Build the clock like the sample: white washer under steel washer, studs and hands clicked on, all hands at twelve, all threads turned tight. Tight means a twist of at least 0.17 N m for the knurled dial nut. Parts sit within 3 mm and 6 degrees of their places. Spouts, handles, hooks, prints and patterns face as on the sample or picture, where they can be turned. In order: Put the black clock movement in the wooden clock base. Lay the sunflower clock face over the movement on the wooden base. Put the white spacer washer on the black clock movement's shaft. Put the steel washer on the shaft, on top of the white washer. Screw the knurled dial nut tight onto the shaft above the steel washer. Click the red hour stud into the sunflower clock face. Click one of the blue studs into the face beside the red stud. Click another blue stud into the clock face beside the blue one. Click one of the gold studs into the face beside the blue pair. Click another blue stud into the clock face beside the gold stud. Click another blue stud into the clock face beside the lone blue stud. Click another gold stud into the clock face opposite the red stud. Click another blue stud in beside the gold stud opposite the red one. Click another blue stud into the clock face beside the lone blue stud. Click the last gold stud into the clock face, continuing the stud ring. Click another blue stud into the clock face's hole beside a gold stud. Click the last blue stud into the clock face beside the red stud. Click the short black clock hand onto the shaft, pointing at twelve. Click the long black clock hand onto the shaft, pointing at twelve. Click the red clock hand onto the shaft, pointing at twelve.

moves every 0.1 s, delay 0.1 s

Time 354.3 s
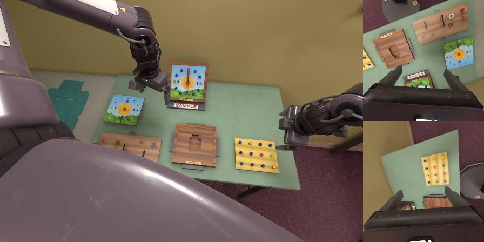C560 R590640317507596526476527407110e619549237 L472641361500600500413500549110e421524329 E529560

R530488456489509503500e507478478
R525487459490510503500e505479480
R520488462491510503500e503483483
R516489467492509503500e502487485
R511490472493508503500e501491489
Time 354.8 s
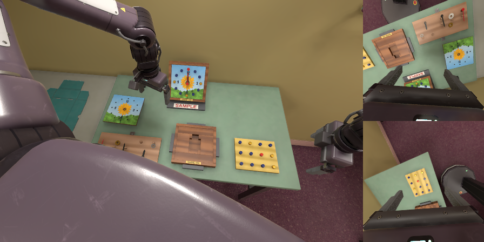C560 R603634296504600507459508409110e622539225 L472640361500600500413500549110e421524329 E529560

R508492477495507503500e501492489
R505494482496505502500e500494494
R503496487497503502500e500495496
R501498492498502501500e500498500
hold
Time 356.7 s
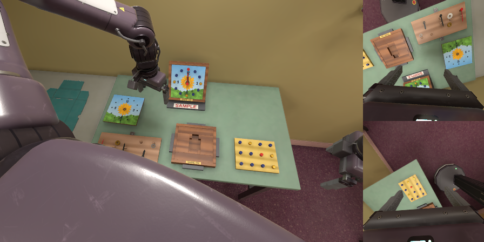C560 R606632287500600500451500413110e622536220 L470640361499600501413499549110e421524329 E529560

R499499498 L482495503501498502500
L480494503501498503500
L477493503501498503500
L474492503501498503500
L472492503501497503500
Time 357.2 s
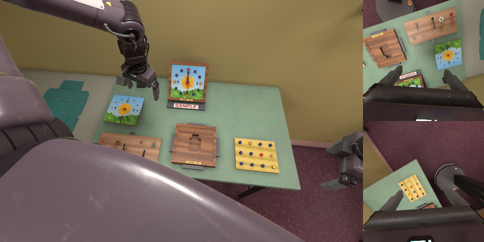C560 R606632287500600500451500413110e622536220 L458637364495600502411494546110e414523325 E529560

L472492502502496502500
L472492500502496502500e489497490
L472493499501496502500e490496490
L473493498500495502500e489499490
L475494497501494501500e488501490
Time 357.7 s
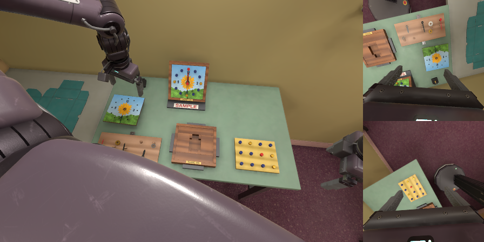C560 R606631287500600500451500413110e622536220 L444633365491600504409490539110e407522319 E529560

L478495496501493500500e488500489
L480496495501492499500e488502489
L481498495501492499500e487504489
L484499494501492498500e488505489
L487500493501491497500
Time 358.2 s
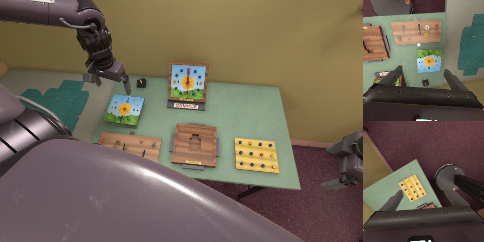C560 R606631287500600500451500413110e623536220 L432632363493600504403492524110e397524310 E529560

L490502492501491497500e488508489
L494504491500492496500e488511490
L497505490500493495500e489514491
L501507489500494495500e489516491
L505508489499494495500e490518493
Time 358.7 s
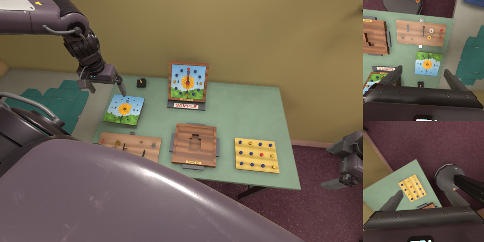C560 R606631287500600500451500413110e623536220 L429634360500600504401499510110e391528305 E529560

L509509489498495495500e491523496
L513509489498496494500e492522496
L517509490499497494500e494522498
L520509490499497494500e496523500
L523508490498498495500e498522503
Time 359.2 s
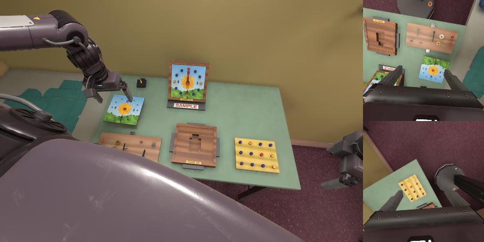C560 R606632287500600500451500413110e623536220 L438641354512599501401512501110e386540301 E529560

L525507491498500495500e501521506
L527506491498501495500e501518507
L529504492499501495500e504517509
L529503493499502496500
L528501494499503496500
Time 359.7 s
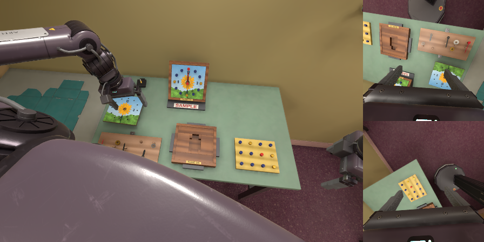C560 R606631287500600500451500413110e623536220 L451643351520598498402520502110e387547304 E529560

L527499494500504497500
L526499494500504498500e509509514
L525497496500504499500e510506516
L526496498501505499500e512504518
L524495498502505500500e512502517
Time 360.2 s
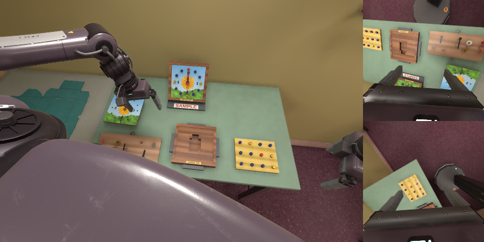C560 R606632287500600500451500413110e623536220 L467643348524597496403524510110e392553311 E529560

L519494499502505501500e511499515
L515494499502505501500e511498514
L513493500503504502500e511494514
L510492501503504502500e511494513
L508492502503504502500e510492511
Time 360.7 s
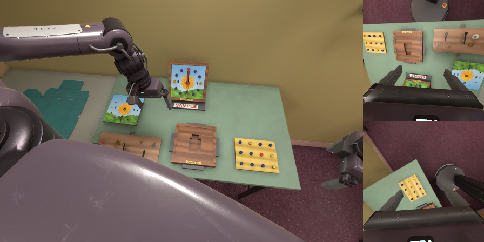C560 R606631287500600500451500413110e622536220 L475640349521598498404521518110e396551317 E529560

L506492503503503503500e511490510
L504492504504503503500e511490509
L502492505504503504500e510489509
L500492505504502504500e510488508
L498492505504502503500e509487506
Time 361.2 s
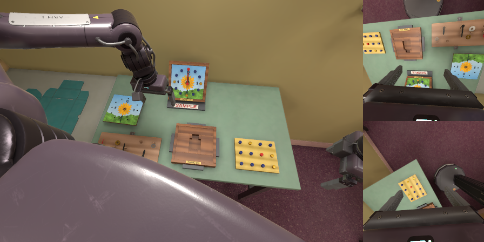C560 R606631287500600500451500413110e622536220 L477636352515599504404514525110e401546321 E529560

L497491505504502503500e508488505
L497492505503501503500e508487505
L496493505503501503500e509490505
L496492505503501503500e508489504
L496493504503500503500e505491503
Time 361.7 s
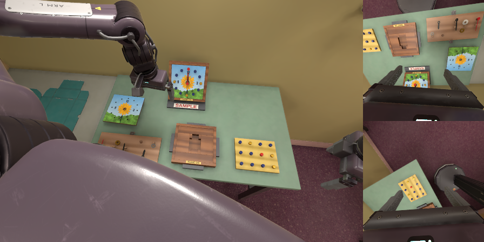C560 R606631287500600500451500413110e622536220 L475632355509599510404506529110e404539323 E529560

L496494504503500503500e505492503
L496495503502500502500e504492502
L497495503502500502500e504493502
L497496502e504495502
L498497501501500501500e503496502
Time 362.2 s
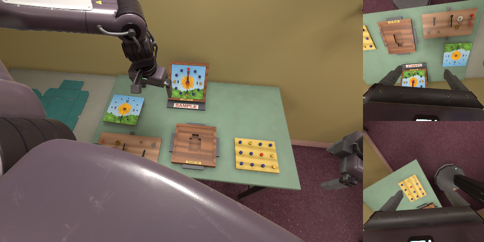C560 R606631287500600500451500413110e622536220 L474629358505599514404501529110e405536323 E529560

Le503496502
L499499499
hold
hold
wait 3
L499499497
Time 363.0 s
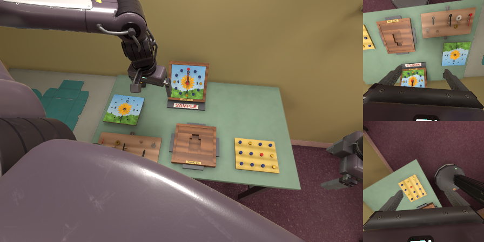C560 R606631287500600500451500413110e622536220 L473629358504599515404500529110e405535323 E529560

hold
hold
hold
R500502499 L500501499
R500507499e500506502 L500506499e503506502
R500512499e500513502 L500512499e502513501
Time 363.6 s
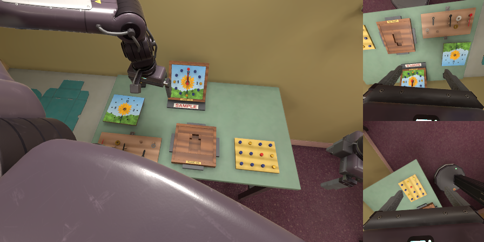C560 R606632287500600500451500413110e622536220 L473629358505599515404500529110e405535323 E529560

R499517499e500519502 L499517499e502518501
R499521499e500521502 L499521499e503520502
R499526499e500523503 L500525499e503522503
R500525499e500523503 L500524499e503521503
R500521498e500521502 L500521499e503519502
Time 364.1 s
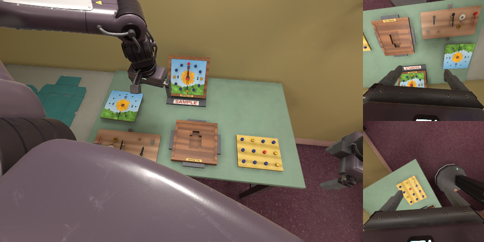C560 R606633287500600500451500413110e622536220 L473630358504599514404500529110e405535323 E529560

R500519498e500520501 L499520498e502519501
R499521498e500521502 L499521498e502521502
R499519499e500520503 L499519499e502519502
R500517500e500518502 L500517499e503517502
R500518499e500519502 L500518499e503518502
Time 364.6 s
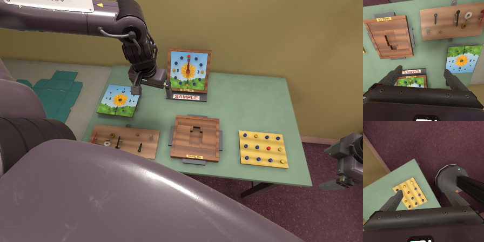C560 R606633287500600500451500413110e622538220 L473631358505599515404500529110e405537323 E529560

R500518498e500519502 L500518498e502518501
R500518499e500519502 L499518499e502519501
R499518499e500520502 L499518499e502519501
R499520499e500521502 L500520499e502520502
R500520499e500520502 L500520499e503519502
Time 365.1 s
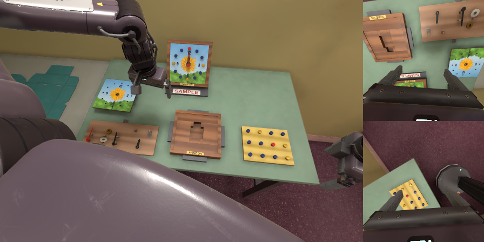C560 R606633287500600500451500413110e622538220 L473631358504599515404500529110e405537323 E529560

R500519499e500520502 L500519499e502519501
R500519499e500520502 L500518499e502520501
R500517499e500519501 L500516498e501519501
R500511499e500516501 L499511498e501515500
R499505499 L499505499e500508500
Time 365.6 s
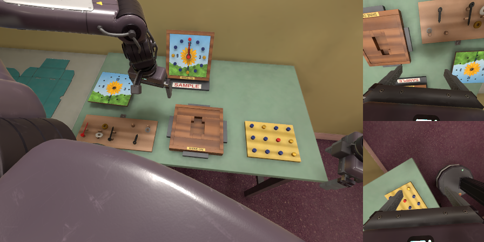C560 R606633287500600500451500413110e622536220 L473630358504599515404500529110e405535323 E529560

hold
L500500499
hold
hold
hold
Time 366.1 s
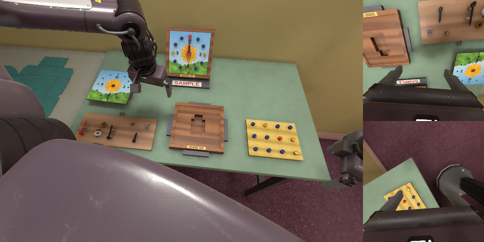C560 R606631287500600500451500413110e622536220 L473629358504599515404500529110e405535323 E529560

B502503503
B510512513
R499500500 B519524526
B527534538
B531541544
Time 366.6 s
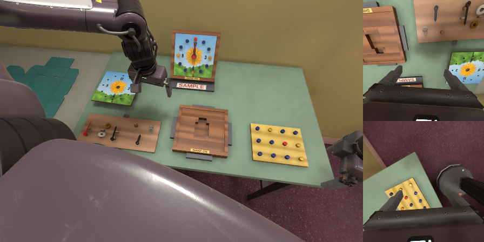C559 R605632288500600500451500413110e621536223 L473628359504599515404499529110e404535326 E529560

B533543546
B530540543
B525532535
B516521523
B506509510
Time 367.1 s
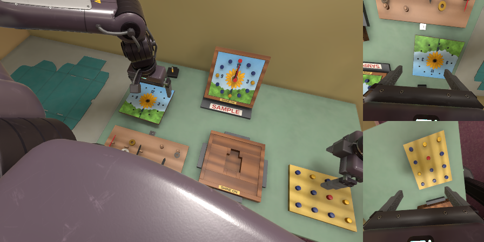C560 R606631286500600499451499413110e623536219 L473629357505599514404501529110e405535321 E529560

hold
hold
hold
L498502503500500500500
hold
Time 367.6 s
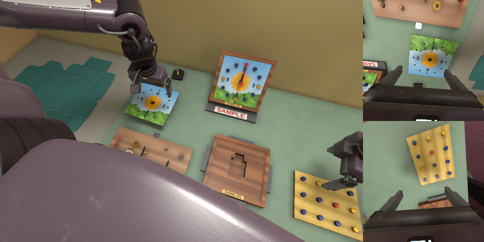C559 R605631287500600500451500413110e622536221 L473628358504599515404500529110e404535324 E529560

hold
hold
hold
hold
L504501509500500500460
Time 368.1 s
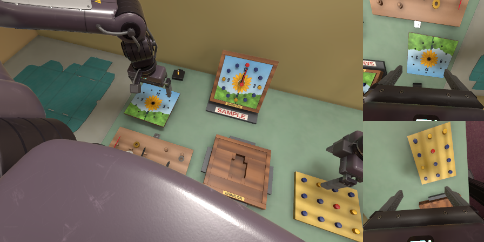C560 R606631287500600500451500413110e622536220 L473629358505599515404500529110e405535323 E529560

L508503521500500500460e515502512
L513505531500499500460e519509516
L515506536e526512519
L517506540
L519506544501499500460
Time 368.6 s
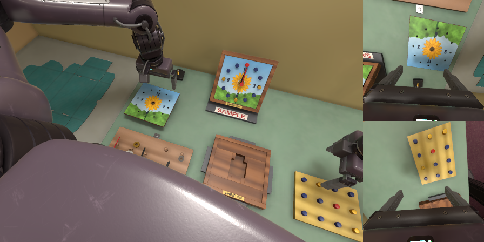C560 R606631287500600500451500413110e622536220 L479632373504599514404500528093e416538331 E529560

L519506545501499500460
L519507545501499500461
L519508546e547506514
L518509544e553509512
L515514536501499500500e548515508
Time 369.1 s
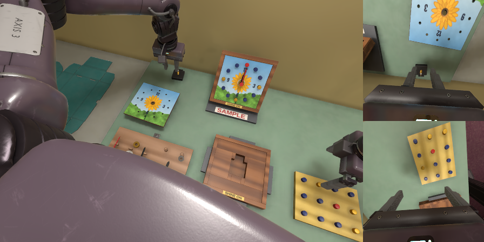C560 R606631287500600500451500413110e622536220 L490636398504599514404500527032e441541339 E529560

L511520527e541522505
L505522516e530520503
L501519506
L499510501
L498503499
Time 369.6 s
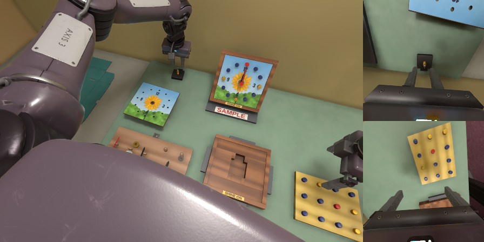C560 R605631287500600500451500413110e622536219 L494646409504599515403500526032e452548340 E529560

hold
hold
L498506500
L498513501
L499518501
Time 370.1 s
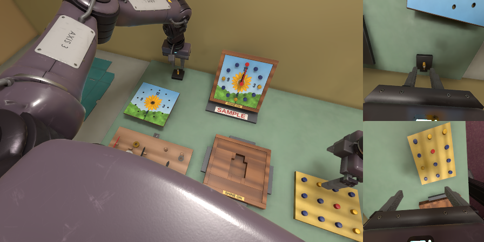C560 R605631287500600500451500413110e622536219 L494648410504599515403500526032e453549340 E529560

L499518501
L499516501
L500512500
hold
L499501498
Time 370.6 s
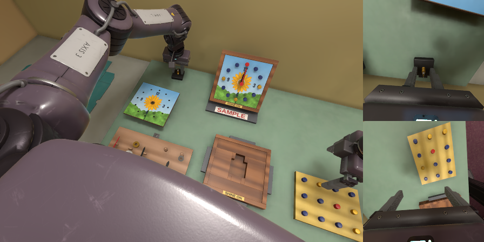C560 R605631287500600500451500413110e622536219 L494658411504599515403500526032e458557340 E529560

hold
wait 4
L498498499
hold
hold
hold
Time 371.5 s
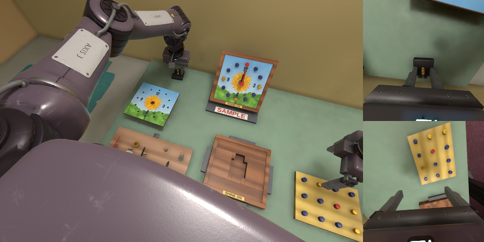C560 R605631287500600500451500413110e622536219 L494657411504599515403500526032e458557340 E529560

L499499498500500500468
hold
hold
hold
hold
hold
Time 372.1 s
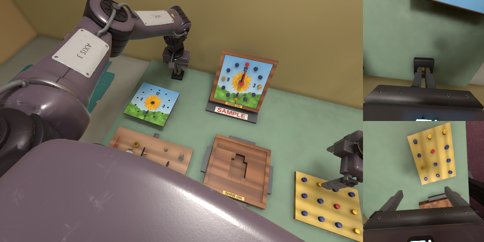C560 R605631287500600500451500413110e622536219 L494657411504599515403500526008e458557340 E529560

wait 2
L499488496
L499475493
L498466490500502500500
L499464486500505500500e484473501
L501471483500517502500e486478500
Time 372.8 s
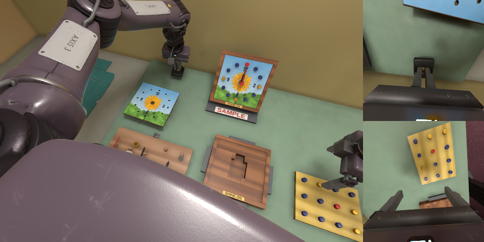C560 R605631287500600500451500413110e622536219 L494647408504599516404500528008e449547340 E529560

L503482481501529505500e492488499
L505492480501533506500
L506495479501534505500
L505498478501535505500e493496499
L505498478501535505500e494497499
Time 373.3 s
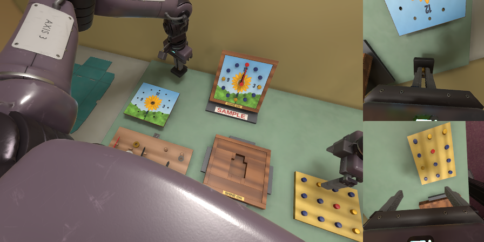C560 R605631287500600500451500413110e622536219 L496640398504599515434491575008e443541339 E529560

L506499478501534505500
L506499478501534505500
L507499478501534505500e500499500
L506499478502534505500
L505500477502535505500
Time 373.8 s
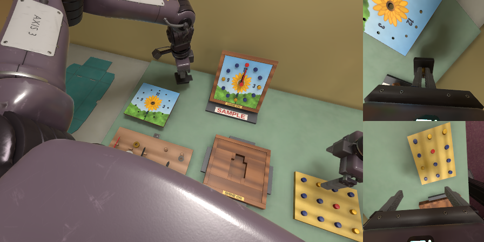C560 R605632287500600500451500413110e622536220 L500640388504599515489486598008e441539339 E529560

L506499478501535505500e501500500
L506499478501534505500e500501500
L506499479501534505500e503497500
L506499479501535505500e503497500
L506500478502535505500e504502501
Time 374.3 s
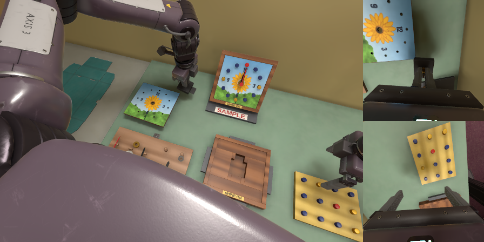C560 R605631287500600500451500413110e622536220 L504640375504599515559486579008e439537339 E529560

L507500478502534505500
L507499479501534505500
L508499479501534505500
L509499479502535505500e507500501
L509499480502535505500e506502501
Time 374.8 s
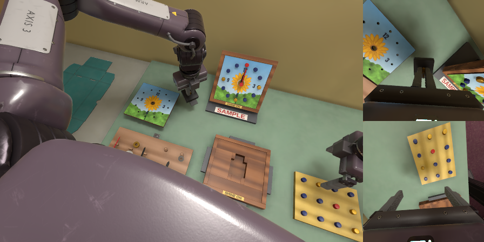C560 R605632287500600500451500413110e622536220 L508640364504599515594491532008e441535339 E529560

L509499480501534505500e507506502
L510499480501534505500e509505502
L510500480501534505500e513498501
L511499481502535505500e516493500
L511499480502535505500e517491499
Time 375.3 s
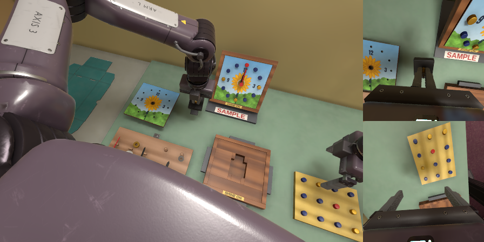C560 R605632287500600500451500413110e622536220 L513640354504599514594501466008e445536339 E529560

L510499480502534504500
L510499481501534504500
L510499481501535505500e516500500
L510500481502535505500e514505501
L511500481502534505500e517500499
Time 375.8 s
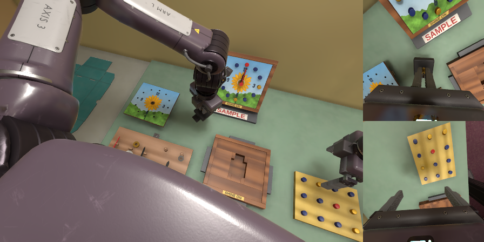C560 R605632287500600500451500413110e622536220 L520640342505599515546511412008e454533339 E529560

L510499480501534505500
L510498480501534505500
L510499481502534505500
L511499481502535505500
L511499481502535504500
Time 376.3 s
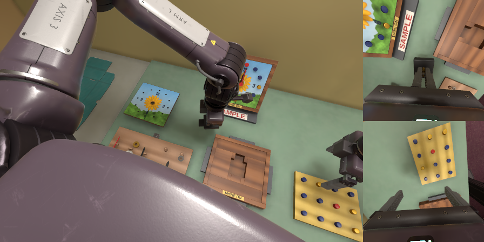C560 R605631287500600500451500413110e622536220 L526640332505599515480516403008e465530337 E529560

L510500480501534504500
L509500480501534505500
L510499481502535505500e523491490
L510499481502535505500e523490489
L510499481502534505500
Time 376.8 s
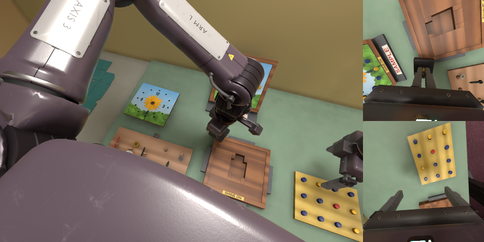C560 R605631287500600500451500413110e622536220 L532640322505599515428514432008e474526333 E529560

L510499481502534505500
L510499481501534505500
L509499482501532504500
L505499489501520502500
hold
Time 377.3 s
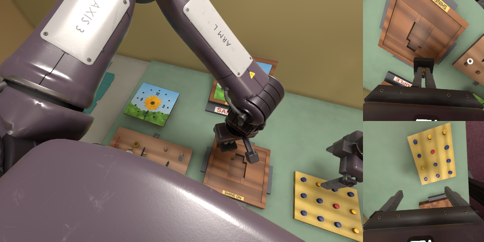C560 R605632287500600500451500413110e622536220 L538640312505599514401507491008e484522327 E529560

hold
hold
hold
hold
L500500500
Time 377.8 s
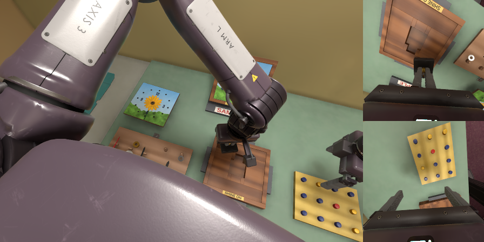C560 R605632287500600500451500413110e622536220 L539640311506599514400506496008e485522327 E529560

hold
hold
L498499500
hold
L499499498500503501500
L504499491501515502500
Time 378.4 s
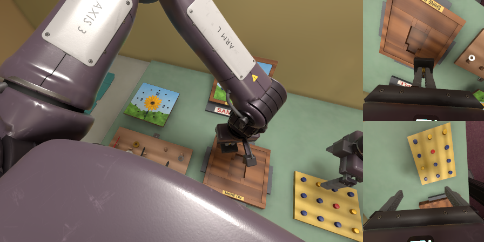C560 R605632287500600500451500413110e622536220 L539641311505599514400506497008e486522326 E529560

L509499483502527503500
L513500475502527504500
L516502472501519503500
L515509472500510501500
L512516476
